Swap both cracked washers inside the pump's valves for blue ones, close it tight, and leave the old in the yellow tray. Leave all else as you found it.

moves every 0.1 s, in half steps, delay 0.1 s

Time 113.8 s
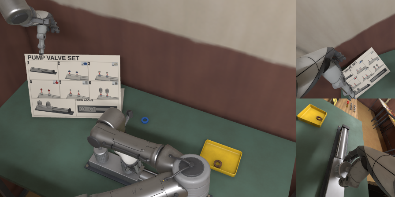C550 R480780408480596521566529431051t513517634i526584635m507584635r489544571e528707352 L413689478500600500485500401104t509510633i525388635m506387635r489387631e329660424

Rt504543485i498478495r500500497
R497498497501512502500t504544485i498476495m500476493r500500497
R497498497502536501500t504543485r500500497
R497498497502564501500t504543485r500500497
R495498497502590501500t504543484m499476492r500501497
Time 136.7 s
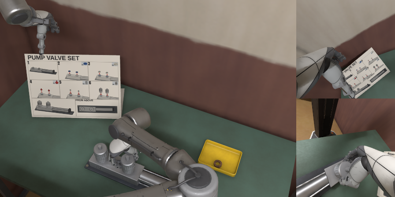C550 R480781408528596499404528497048t514520634i526584635m507584635r489547560e531702342 L413689477500600500485500401104t509510633i525388635m506387635r489387631e328659425

R499498504503610497500t504544485
R501498504503610497500t504543485
R501498504501610496500t504544485
R503498503499610496500t503544485
R503498503499610498500t504544485
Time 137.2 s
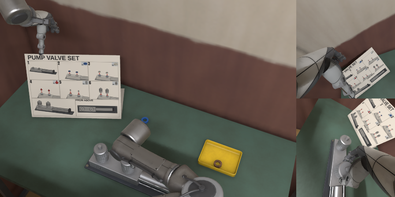C550 R480781408514596475450529582048t513519634i526583635m507584635r489547560e533699331 L413689478500600500485500401104t509510633i525388635m506387635r489387631e328659425

R504498501499610496500t503544485
R504498501497612497500t503544485e498526521
R504498499498610499500t503544485
R504496499498576499500t503544485
R502496499495532497500t503544485m500476493
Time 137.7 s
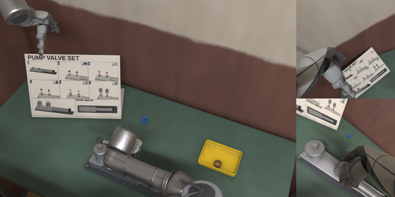C550 R480781408486596476543528586048t513519634i526583635m506584635r489547560e533705331 L413689478500600500485500401104t509510633i525388635m506387635r489387631e329660424

Rt503544485
Rt503544485
R498498499500500500500t503544484
Rt503544484
Rt503544484
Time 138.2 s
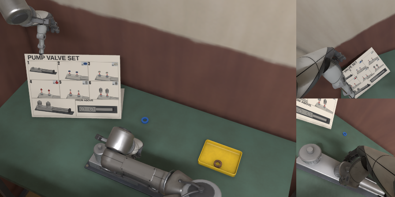C550 R480781408485596478550527582048t514520634i526583635m507584635r489547560e533706333 L413689478500600500485500401104t509510633i525388635m506387635r489387631e329660424

Rt503544485
Rt503544485
R498498499500500500500t503544485
Rt503544484
Rt503543485
Rt503543485
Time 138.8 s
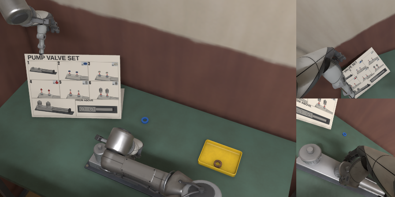C550 R480781408485597478550526582047t514520634i526583635m507584635r489547560e533706332 L413689478500600500485500401104t509510633i525388635m506387635r489387631e329660424

Rt501527493i498485497m500485496
R500496500494498502500t500505500i500497500m500497500
R500496500492496502500t500499500i500501500m500501500
R500496500496494501500
R498496499498484501500t500501500i500501500m500501500
R498498499498466501500i500501500m500501500
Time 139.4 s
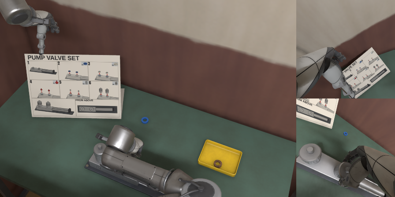C550 R480781409485596475548529583053t513516634i527584636m507585635r489547560e533706333 L413689478500600500485500401104t509510633i525388635m506387635r489387631e329660424

R496498499500442500500t500499499i500504500m500504500
R493498498500416500500t499495499i499505500m500506500r500498504
R493498498500398500500t499496500m500503500r500497507
R493498498500392500500t500498500i499501500r500497507
R494498495500390500500t500501501i500499500m500498500r500499506
